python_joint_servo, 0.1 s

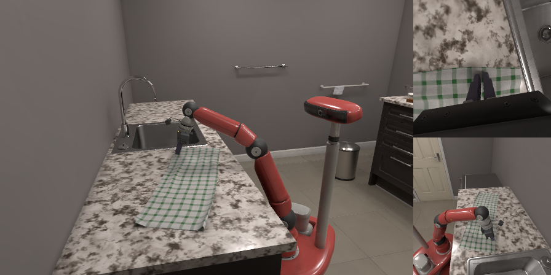R joints 76 16 9 51 -3 93 -21, 233 -492 932, 12 -32 -94, -76 -64 13, 8. Torso joints 182. Camera 1134 317 1415, -77 -54 -33, -57 82 -3
arm.servo_j([1.333, 0.280, 0.156, 0.891, -0.055, 1.621, -0.358])
arm.gripper.move(0.008)
torso.move(0.182)

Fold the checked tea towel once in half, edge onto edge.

arm.servo_j([1.339, 0.209, 0.147, 0.913, -0.054, 1.546, -0.372])
arm.gripper.move(0.016)
